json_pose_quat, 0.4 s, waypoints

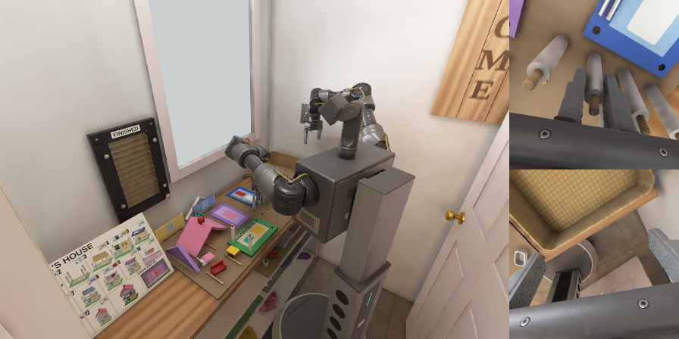R 564 -386 341, 0 0 -100, 0 -100 0, 110. L 549 41 82, -1 0 -100, 57 -82 0, 19. Base. Camera -433 737 924, 73 -49 -48, -57 -82 -1
{"right": {"position": [0.564, -0.386, 0.341], "rotation": [0.000, -1.000, 0.000, 0.000], "gripper": 0.110}, "left": {"position": [0.549, 0.041, 0.082], "rotation": [0.001, -0.955, -0.297, 0.003], "gripper": 0.019}, "base": [0.000, 0.000, 0.000]}

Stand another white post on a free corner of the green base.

{"right": {"position": [0.564, -0.386, 0.342]}, "left": {"position": [0.549, 0.041, 0.090], "rotation": [0.001, -0.955, -0.297, 0.002], "gripper": 0.009}}
